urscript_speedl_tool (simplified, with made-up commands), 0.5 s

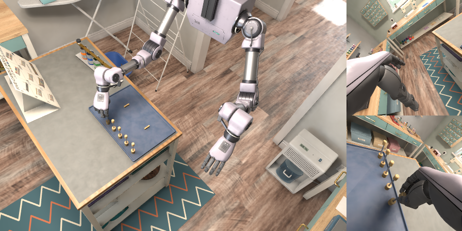R -260 1187 819, 0 100 0, -6 0 -100, 8, tips 14 36 124, 21 59 126, 5 59 125, -11 40 62, -27 37 56. L 260 1000 479, 0 100 0, 63 0 78, 96, tips 15 12 123, 26 -105 124, 5 -106 125, -16 -106 122, -40 -102 103. Base. Camera 1292, 7 82 57, 100 -9 0

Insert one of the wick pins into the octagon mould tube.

right: speedl(in_tool([0.000, 0.000, -0.030, 0.00, 0.00, 0.00]), a=5)
right: rq_move(255)
right: set_thumb([0.002, 0.004, -0.001])
right: set_index([0.000, -0.002, 0.000])
right: set_middle([0.000, -0.002, -0.002])
right: set_ring([0.000, 0.002, -0.007])
right: set_little([0.000, 0.002, -0.007])
left: speedl(in_tool([0.000, 0.000, 0.000, 0.00, 0.00, 0.00]), a=5)
left: rq_move(0)
left: set_thumb([0.000, 0.000, 0.000])
left: set_index([0.000, 0.000, 0.000])
left: set_middle([0.000, 0.000, 0.000])
left: set_ring([0.000, 0.000, 0.000])
left: set_little([0.000, 0.000, 0.000])
set_base([0.000, 0.000, 0.000])
